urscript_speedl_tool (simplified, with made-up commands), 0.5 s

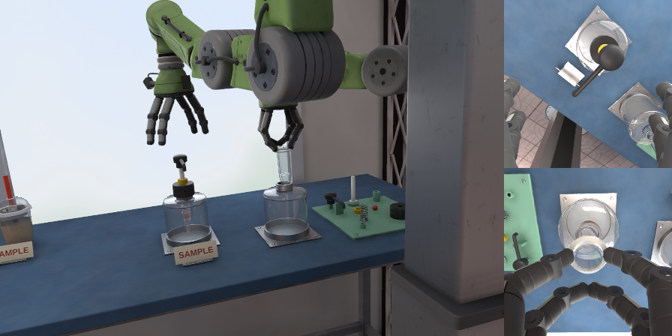R 59 192 1027, 1 100 0, -96 1 -29, 26, tips 19 -20 146, 18 22 147, -18 6 142, -18 -6 142. L -184 139 965, 1 100 0, 55 0 83, 126, tips 18 74 147, 18 -74 147, -18 -74 147, -18 74 147. Base. Camera 424, -2 24 97, 100 7 0

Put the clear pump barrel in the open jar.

right: speedl(in_tool([0.001, 0.002, 0.105, 0.00, 0.00, 0.00]), a=5)
right: rq_move(232)
right: set_thumb([0.000, 0.000, 0.000])
right: set_index([0.000, 0.000, 0.000])
right: set_middle([0.000, 0.000, 0.000])
right: set_ring([0.000, 0.000, 0.000])
left: speedl(in_tool([0.000, 0.000, 0.000, 0.00, 0.00, 0.00]), a=5)
left: rq_move(0)
left: set_thumb([0.000, 0.000, 0.000])
left: set_index([0.000, 0.000, 0.000])
left: set_middle([0.000, 0.000, 0.000])
left: set_ring([0.000, 0.000, 0.000])
set_base([0.000, 0.000, 0.000])
